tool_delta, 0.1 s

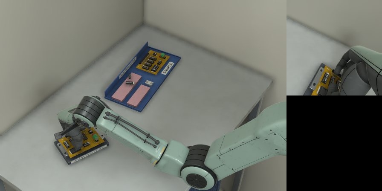R -222 1159 991, 0 100 -1, -52 1 86, 14, tips 22 33 129, 23 80 131, 8 53 89, -13 48 79. Base. Camera 1193, 0 69 72, 100 -1 0

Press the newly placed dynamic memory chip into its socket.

R499500500499500500493t500505500i500494500m500499499r500500500
